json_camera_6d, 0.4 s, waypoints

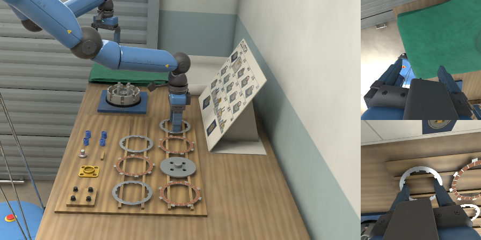R -18 12 1617, -7 89 46, 13 46 -88, 65. L -321 -327 1990, -7 89 46, 93 22 -28, 94. Base. Camera 777, 7 -89 -46
{"right": {"position": [-0.018, 0.012, 1.617], "rotation": [0.989, -0.001, 0.146, 0.130, 0.462, -0.877], "gripper": 0.065}, "left": {"position": [-0.321, -0.327, 1.990], "rotation": [0.351, -0.407, 0.843, 0.934, 0.221, -0.282], "gripper": 0.094}, "base": [0.000, 0.000, 0.000]}

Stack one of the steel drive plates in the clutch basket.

{"right": {"position": [-0.019, -0.002, 1.611], "rotation": [0.989, -0.001, 0.146, 0.130, 0.463, -0.877], "gripper": 0.068}, "left": {"position": [-0.321, -0.327, 1.990], "rotation": [0.351, -0.407, 0.843, 0.934, 0.221, -0.282], "gripper": 0.094}, "base": [0.000, 0.000, 0.000]}
